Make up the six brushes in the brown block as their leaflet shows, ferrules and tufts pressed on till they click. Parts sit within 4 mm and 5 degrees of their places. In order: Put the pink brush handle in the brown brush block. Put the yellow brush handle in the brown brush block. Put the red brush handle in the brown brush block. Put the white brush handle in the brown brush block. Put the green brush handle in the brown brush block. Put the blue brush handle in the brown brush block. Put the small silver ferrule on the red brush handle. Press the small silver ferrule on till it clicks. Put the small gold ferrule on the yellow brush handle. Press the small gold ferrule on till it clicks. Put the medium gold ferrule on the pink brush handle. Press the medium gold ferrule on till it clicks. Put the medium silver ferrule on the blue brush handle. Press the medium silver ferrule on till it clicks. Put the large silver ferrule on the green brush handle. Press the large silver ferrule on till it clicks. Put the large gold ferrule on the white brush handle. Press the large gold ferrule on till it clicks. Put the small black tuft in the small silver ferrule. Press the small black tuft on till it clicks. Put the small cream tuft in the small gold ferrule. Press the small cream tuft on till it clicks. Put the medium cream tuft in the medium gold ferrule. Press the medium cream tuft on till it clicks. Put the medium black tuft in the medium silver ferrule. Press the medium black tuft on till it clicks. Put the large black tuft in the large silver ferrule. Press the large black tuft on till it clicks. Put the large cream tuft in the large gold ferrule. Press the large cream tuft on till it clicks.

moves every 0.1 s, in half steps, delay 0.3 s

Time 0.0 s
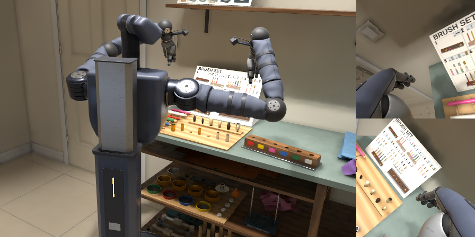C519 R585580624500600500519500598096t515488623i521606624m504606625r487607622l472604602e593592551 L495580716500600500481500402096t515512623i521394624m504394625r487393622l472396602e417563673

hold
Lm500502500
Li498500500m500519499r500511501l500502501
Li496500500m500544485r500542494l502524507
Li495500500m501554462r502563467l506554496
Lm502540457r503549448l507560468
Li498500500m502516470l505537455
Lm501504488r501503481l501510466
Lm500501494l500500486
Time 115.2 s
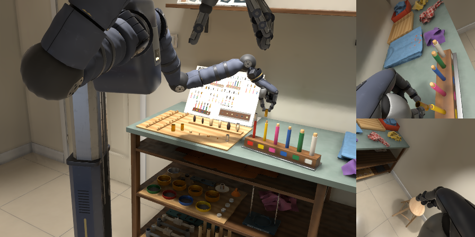C519 R523514400500600500600500491096t515488623i521606624m504606625r487607622l472604602e452528386 L604610608500600499401500514001t515465625i516442626m506456567r491459559l479459554e506586623

L498512502
L498522502
L500522502
L500516502
L500512500
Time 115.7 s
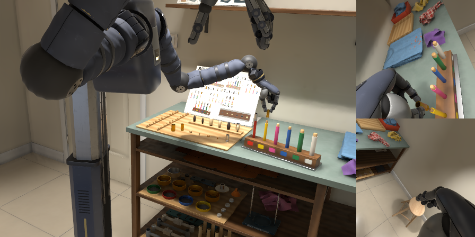C519 R523514400500600500600500491096t515488623i521606624m504606625r487607622l472604602e452528386 L605611608500600499401501514001t515465625i516442626m506456567r491459559l479459554e506586622

L500512500
L500514500
L500514500
L500510500
hold
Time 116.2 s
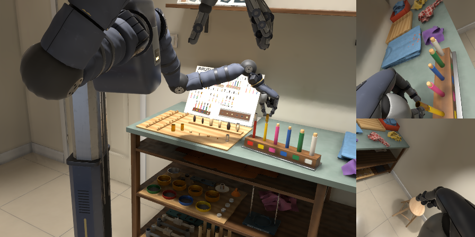C519 R523514400500600500600500491096t515488623i521606624m504606625r487607622l472604602e452528386 L605615608501600499401501514001t515465625i516442626m506456567r491459559l479459554e505587622

hold
L498500500t501494499i501505499
L498500498500500498500t500498500i500502500
L498504498t500501500i500499500
L496506498500500498500t500502500i500498500
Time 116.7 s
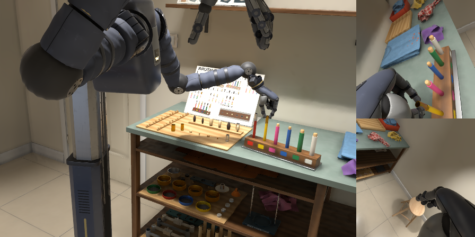C519 R523514400500600500600500491096t515488623i521606624m504606625r487607622l472604602e452528386 L605617608501600499401501514001t515465625i516442626m506456567r491459559l479459554e504588621

L496508498500500498500t500503499i500497499
L494508496500500496500t500504500i499496500
L492510494500500496500t500511500i499488500m500500502r500500502l500500502
L492512494500500496500t500509500r500500503
L492514494500500494500m500500502r499500504
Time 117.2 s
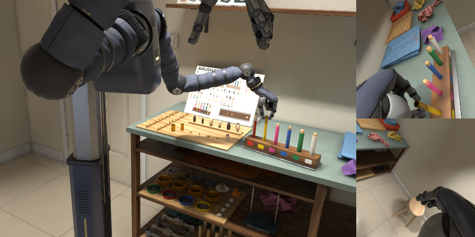C519 R523514400500600500600500491096t515488623i521606624m504606625r487607622l472604602e452528386 L604619608503600499401503514005t515468624i516440626m506456567r491459559l479459554e503589621

L490516494500500494500m500500502l500500502
L492514496500500496500m500500502r500500502
L498512498m500500502r500500502l500500502
L500514500m500500502
L498518500m500500502
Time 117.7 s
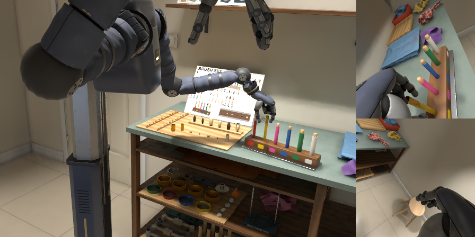C519 R523514400500600500600500491096t515488623i521606624m504606625r487607622l472604602e452528386 L602622606507600499401507514020t515477624i515428626m507456570r490459563l478460557e498591620

L496526500m500500503r500501501l500501501
L496534500
L496536500498500504500m499500504
hold
Lm499499506l501500501
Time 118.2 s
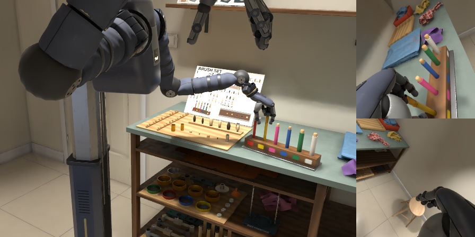C519 R522514400500600500600500491096t515488623i521606624m504606625r487607622l472604602e452528386 L602624606510600500402510514021t515478624i515428626m507457570r490460566l478460559e497591620

hold
Lm500499507
Lm500499507
L496532500m500499508
L496520502m500500508
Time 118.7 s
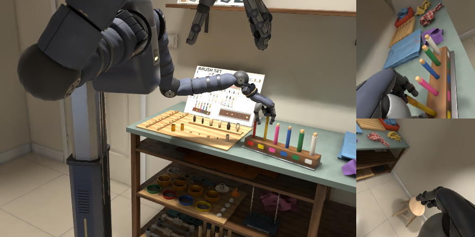C519 R522515400500600500600500491096t515488623i521606624m504606625r487607622l472604602e452528386 L603624606511599499402511514021t515478624i515428626m506456571r490460566l479461560e496592619

L498508502
L500498502m500500507
L500490500498500506500
L502478502500500510500m500500504
L506466504503500516500m500499500
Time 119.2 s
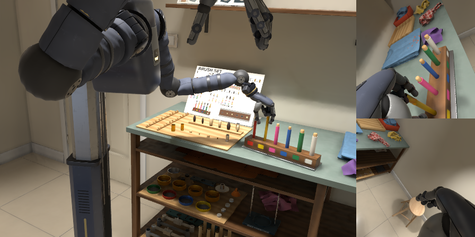C519 R523514400500600500600500491096t515488623i521606624m504606625r487607622l472604602e452528386 L602623606509600499401509514021t515478624i515428626m506457576r490460566l479461560e496592620

L508450504502500512500m500499496
L502442506t500497500i500504499m500500495
L473454521t500495499i500507498r500500499l500500499
L439474538500498500500t500498500i500503500m500501498r500499500l500501500e449498530
L416494547500496500500t500497500i500503500m500500498r500500499l500500499e421504529
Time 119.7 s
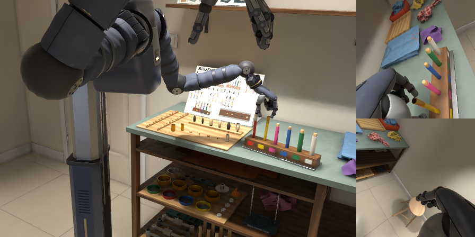C519 R523514400500600500600500491096t515488623i521606624m504606625r487607622l472604602e452528386 L603614607500600500401500514021t515478624i515428626m506456577r490460566l479461560e503588622

L410504551498494502500t501496499i501504499m500500497r500500497l500500497
L410510551498494502500t500501500i500499500m499500500r500500501l501500500
L410514551500492500500m500500501l500500501
L410516551500492500500r500500502l500500502
L410516551500492502500
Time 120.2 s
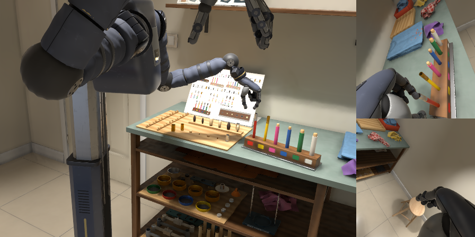C519 R523514400500600500600500491096t515488623i521606624m504606625r487607622l472604602e452528386 L584610618500600500401500511011t515472624i516435624m506456573r490460564l478461558e488587629

L410516553500490502500
L412518551500490502500e409494477
L412522551500490500500
L412524551502490500500
L412524551502492502500
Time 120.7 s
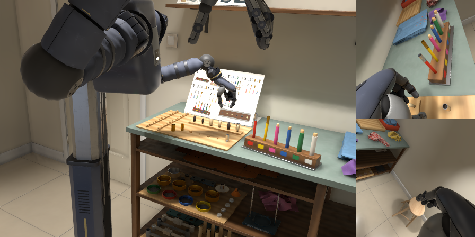C519 R523514400500600500600500491096t515488623i521606624m504606625r487607622l472604602e452528386 L560614632500600499400500502016t515475624i515432625m507456574r490460566l478461560e461585630

L414524549500492502500
L414530549500490500500
L414536549500490500500
L416542549500492502500
L423548545500492502500
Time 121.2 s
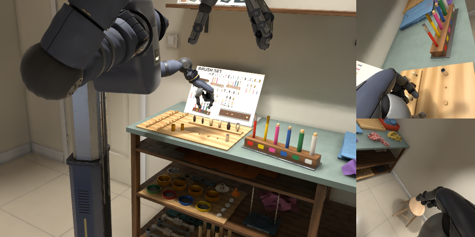C519 R523514400500600500600500491096t515488623i521606624m504606625r487607622l472604602e452528386 L536620645500600500400500494016t515475624i515432625m507456574r490460566l478461560e438581622

L437558536500494500500
L451562528500496500500e489508474
L471558517500496500500e501514480
L486548508
L496528502
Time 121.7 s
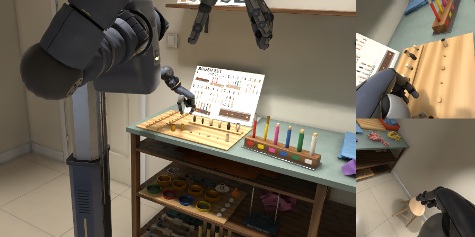C519 R523514400500600500600500491096t515488623i521606624m504606625r487607622l472604602e452528386 L515634657500600500401500487016t515475624i515432625m507456574r490460566l478461560e426577613

hold
hold
hold
L500512500t500498500i500501500
L500524500t500494499i500505499m500500498r500500498l501500498
L500528500t500499500i500501500m499500500r500499500l501500500
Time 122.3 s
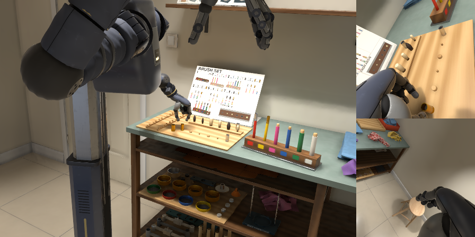C519 R523514400500600500600500491096t515488623i521606624m504606625r487607622l472604602e452528386 L512642658500600500401500485016t515475624i515432625m507456574r490460566l478461560e426579610

L500524500t500495499i500504499m500500499r500500499l500500499
L500516500t500501500i500499500m500500501r500500501l500500501
L498510500t500496499i500504499m500500499r500500498l500500499
Lm500500497r500500497l500500497
hold
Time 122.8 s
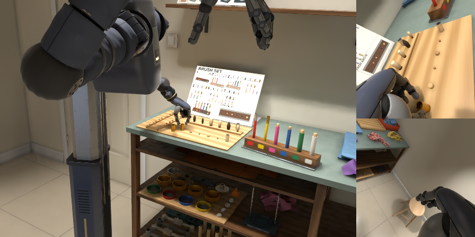C519 R523514400500600500600500491096t515488623i521606624m504606625r487607622l472604602e452528386 L512647658500600500401500485011t515472624i515435625m506457573r490460565l479461559e428581610

Lt500501501i500499501m500500502r500500502l500500502
Lt500500501i500500501
Lt500499501i500501501
Lt500497501i500503501
Lt500497500i500504500
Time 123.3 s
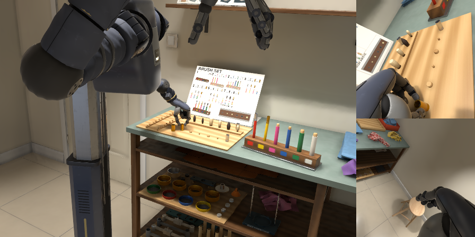C519 R523514400500600500600500491096t515488623i521606624m504606625r487607622l472604602e452528386 L512649658500600500401500485006t515469623i516438624m506457571r490460563l478461557e428581610

Lt500496500i500506500
Lt500497499i500504499
Lt501494498i501506498m500500497r500500498l501500498
L500500500r500500497
L500490500t500492498i501507498m500500497r500500497l501500497
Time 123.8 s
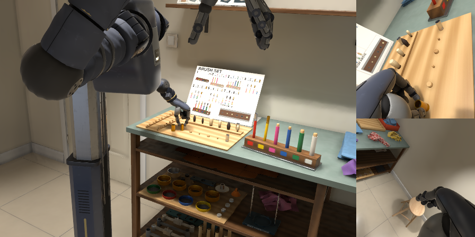C519 R523514400500600500600500491096t515488623i521606624m504606625r487607622l472604602e452528386 L512648658500600500401500485004t515467625i515439626m506457574r490460566l478461559e428581610

L500476500m500500497r500500497
L500456500m500500497r500500497l500500498
L500446500
L500464500t501493499m500500497r500499498l500499498
hold
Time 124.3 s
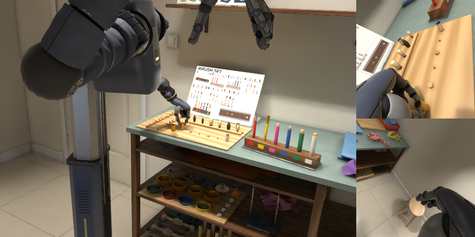C519 R523514400500600500600500491096t515488623i521606624m504606625r487607622l472604602e452528386 L512646658500600500401500485003t515467624i516440626m506456570r490460562l479461556e427580610

hold
hold
L524482485
L545466468
L562462454500502502500
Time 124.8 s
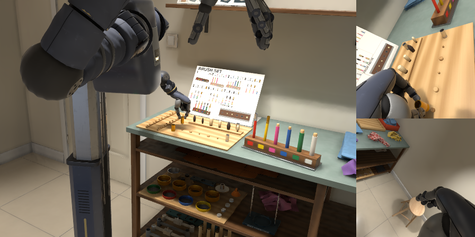C519 R523514400500600500600500491096t515488623i521606624m504606625r487607622l472604602e452528386 L512639658500600500401500485004t514467625i516440626m507456566r490459560l479460554e425578611

L574466443500504502500e534526507
L580468437500506500500e544532506
L580470437500508500500
L578472437500508500500
L578472435498508500500
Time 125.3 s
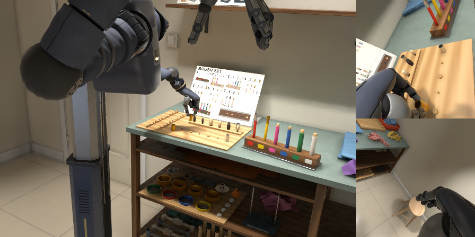C519 R523514400500600500600500491096t515488623i521606624m504606625r487607622l472604602e452528386 L525631649500600500401500487004t514467625i516440626m507456566r490459560l479460554e430581612

L580474435498508500500
L582474437500508500500
L582474439500510498500t502493498r499499499
L582474441500510498500e586524507
L584474441498508500500e594520503
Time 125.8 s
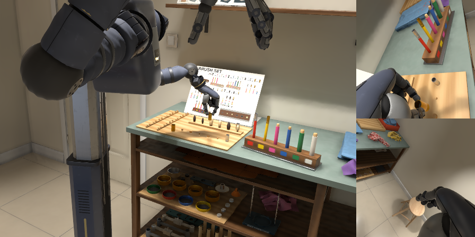C519 R523514400500600500600500491096t515488623i521606624m504606625r487607622l472604602e452528386 L546624632499600499400499494004t514467625i516440626m507456566r490459560l479460554e446589617

L586474443498508500500e598514503
L586476447500510500500e598508501
L588478449500510500500
L590476453500508500500
L593478457500508498500
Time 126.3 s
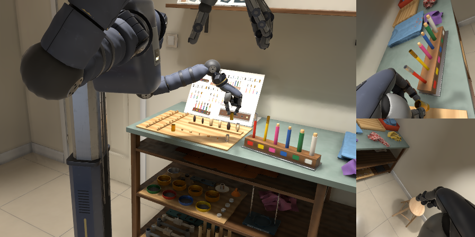C519 R523514400500600500600500491096t515488623i521606624m504606625r487607622l472604602e452528386 L572616614499600499400499503004t515467625i516440626m507456566r490458559l479460554e476594619

L595480461498508498500
L595482467498506500500
L591484475500506500500
L583490483500504498500
L566500492
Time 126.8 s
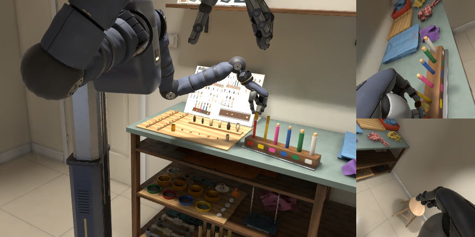C519 R523514400500600500600500491096t515488623i521606624m504606625r487607622l472604602e452528386 L594611603499600499401499510004t515467625i516440626m507456566r490458559l479460554e498593617

L548508496500502498500
L524506499
hold
hold
hold
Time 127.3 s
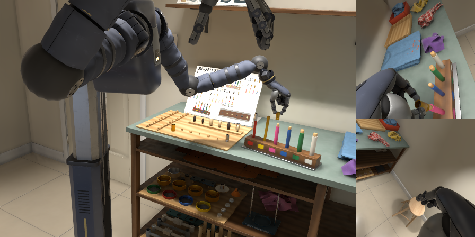C519 R523514400500600500600500491096t515488623i521606624m504606625r487607622l472604602e452528386 L615610599498600499401499514004t515467625i516440626m507456566r490458559l479460554e517587612

hold
L500514502
L498526504
L498524502
L500514500
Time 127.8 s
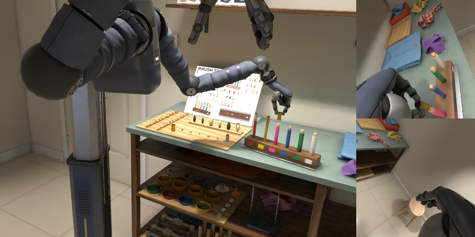C519 R523514400500600500600500491096t515488623i521606624m504606625r487607622l472604602e452528386 L615610599499600499401499514004t515467625i516440626m507456566r490458559l479460554e517587611

L500512500
L500512500
L500514500
L500514500
L500510500
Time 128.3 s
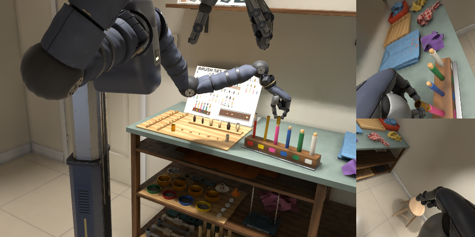C519 R523514400500600500600500491096t515488623i521606624m504606625r487607622l472604602e452528386 L615615600499600499401499514004t515467625i516440626m507456566r490458559l479460554e516588611

hold
L500502500
hold
Lt500494499i501505499
Lt500498500i500502500
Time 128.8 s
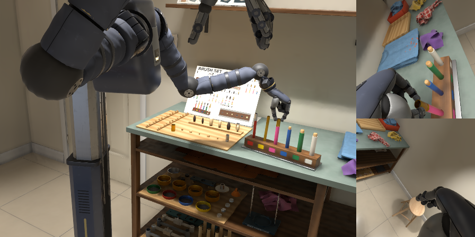C519 R523514400500600500600500491096t515488623i521606624m504606625r487607622l472604602e452528386 L615617600499600499401499514003t515467625i516440626m507456566r490458559l479460554e515589611

Lt500501500i500499500
L498502500500500498500t500502500i499498500
L498504498t500503499i499497499
L496506498500500498500t500504500i499496500
L496506496500500496500t500511500i500489500m500500502r500501503l500500502
L494506496t500511500i500489500m500499504r500502503l500500503
L494506496500500496500r500502504
L492510496500500494500m500500505r500501503
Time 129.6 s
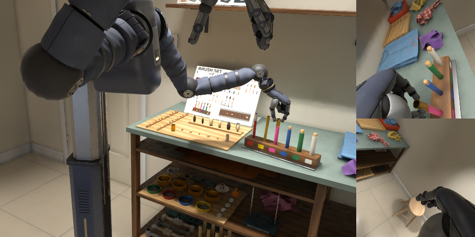C519 R523514400500600500600500491096t515488623i521606624m504606625r487607622l472604602e452528386 L615618599500600499401500514009t515470625i515436626m507456566r490458559l479460554e514589610

L492512496500500494500m500501504l500500502
L492512494500500494500r500500502
L492512494500500494500
L494512496r500499501l501501501
L498512500m500500501r500499501
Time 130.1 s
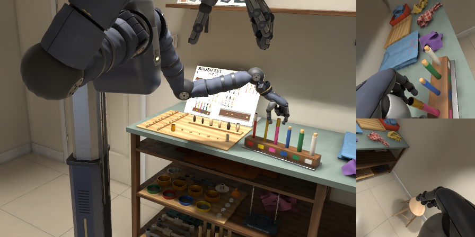C519 R523514400500600500600500491096t515488623i521606624m504606625r487607622l472604602e452528386 L613621598505600499401505514025t515481625i515425626m507456573r490461564l478460557e510592610

L500516500
L498522500
L496530500m499500502
L494540500
L494540500
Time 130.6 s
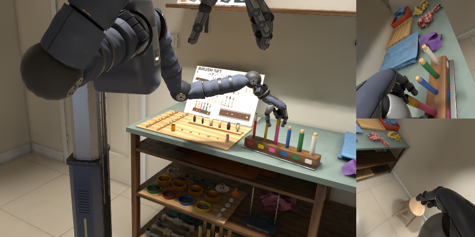C519 R523514400500600500600500491096t515488623i521606624m504606625r487607622l472604602e452528386 L613623597508600499401508514025t515481625i515425626m507457573r490460566l479461559e507593609

L494538502498500506500m500500504
hold
Lm500499505
L494536500
L494524500e500504492
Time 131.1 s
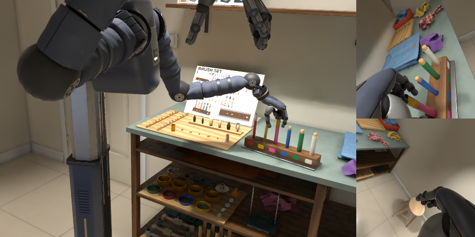C519 R522514400500600500600500491096t515488623i521606624m504606625r487607622l472604602e452528386 L613624597511599500402511514025t515481625i515425626m506457571r490460566l479461559e507593609

L496510500m500500506
L500500502
L502490502498500506500m500500505
L502478502500500512500
L504466502503500516500
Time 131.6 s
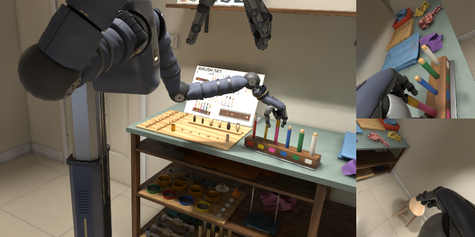C519 R522515400500600500600500491096t515488623i521606624m504606625r487607622l472604602e452528386 L612624597510600499401510514025t515481625i515425626m506456573r490460566l479461559e507594609

L508450502500500512500m500501499
L502442504t500495500i500505500m500500497
L470460513t500494500i500506500
L433490520500496500500t500498500i500503500
L411516523500492500500t500494499i500507499m500500498r500500499l500500499
